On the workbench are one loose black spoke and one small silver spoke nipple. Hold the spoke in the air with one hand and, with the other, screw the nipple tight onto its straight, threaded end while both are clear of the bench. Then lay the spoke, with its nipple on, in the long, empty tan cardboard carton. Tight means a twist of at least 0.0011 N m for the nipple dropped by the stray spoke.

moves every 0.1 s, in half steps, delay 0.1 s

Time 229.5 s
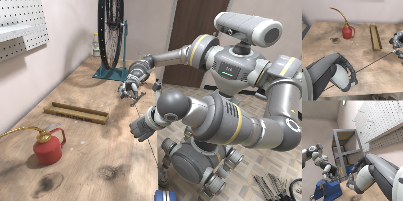C533 R493584377538531413426453452003t514528591i515549592m506537559r491534552l482533547e507590502 L506593348519574564585455526000t514467591i516457592m506463557r492466551l482466547e595566328

Rr500500502l500500501
Rl501500501
hold
R498500500496498507500
R498498498484486539500l500500501
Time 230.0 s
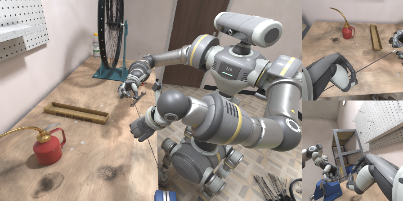C533 R493584377538531413426453452005t514527591i515552592m506537562r491534555l482532549e507590502 L506593348519574564585455526000t514467591i516457592m506463557r492466551l482466547e595566328

R498496498470474575500
R498498500462468592500
R502500500462466594500
R504498501464466595500
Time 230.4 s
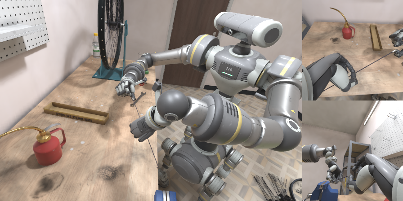C533 R492583376537530412467416457005t514527591i515552592m506537562r491534555l482532550e503587498 L506593348519574564585455526000t514467591i516457592m506463557r492466551l482466547e595566328

R504498501464466593500
R502498500462466592500
R502498500462466594500
R504498501464466595500
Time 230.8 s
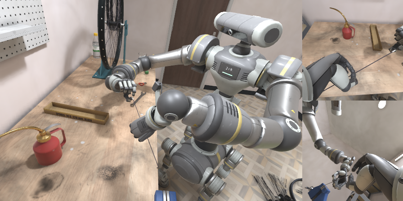C533 R492583376538531413541410486005t514527591i515552592m506537562r491534555l482532550e499588485 L506593348519574564585455526000t514467591i516457592m506463557r492466551l482466547e595566328

R504500501464466593500
R504500501464466593500
R504500501464466595500
R502500500464466595500e486462481
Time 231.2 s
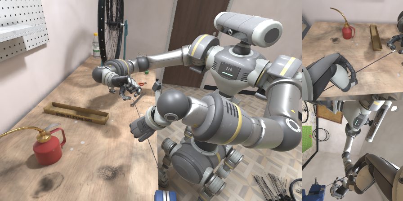C533 R493583376538531413589461524005t514527591i515552592m506537562r491534555l482532550e495583473 L506593348519574564585455526000t514467591i516457592m506463557r492466551l482466547e595566328

R502502502462468594500
R502502502462468594500
R502500502464466593500
R502500500464466593500
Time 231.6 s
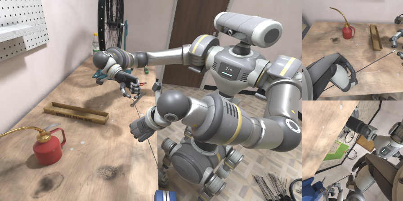C533 R494583377537531413580537547005t514527591i515552592m506537562r491534555l482532550e492576470 L506593348519574564585455526000t514467591i516457592m506463557r492466551l482466547e595566327

R500502500462468594500
R498504502462468594500
R498502502462468594500
R498502500462468594500
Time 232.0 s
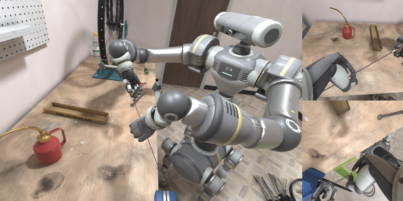C533 R494584377537531413520589540005t514527591i515552592m506537562r491534555l482532550e492573477 L506593348519574564585455526000t514467591i516457592m506463557r492466551l482466547e595566328

R498502500464468593500
R498502502464468593500e516494559
R498502502462468594500
R498500500462466594500
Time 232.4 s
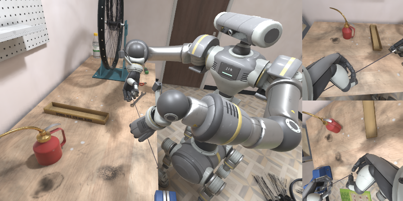C533 R493584377537531412447585508005t514527591i515552592m506537562r491534555l482532550e495572489 L506593348519574564585455526000t514467591i516457592m506463557r492466551l482466547e595566328

R496500499462468594500
R494500499462468594500
R498498500465470587500
R500498498479480553500
